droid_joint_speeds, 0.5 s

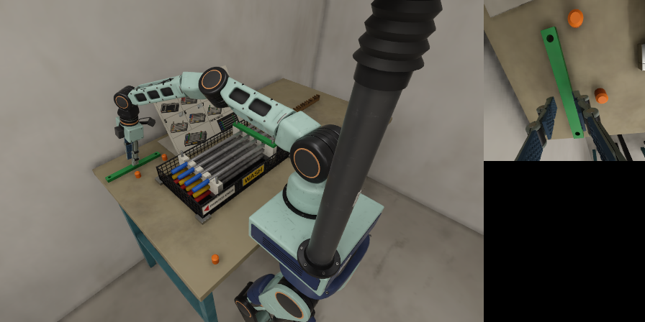R joints 5 81 56 45 -57 61 -59, 741 194 55, 17 14 -97, -98 0 -18, 32. Torso joints 398. Base. Camera -178 450 752, 55 -52 -65, -70 -71 -1

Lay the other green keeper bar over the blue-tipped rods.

[-0.02, 0.03, -0.01, -0.04, 0.00, -0.01, -0.01, 0.77, 0.000, 0.000, 0.000, 0.000]
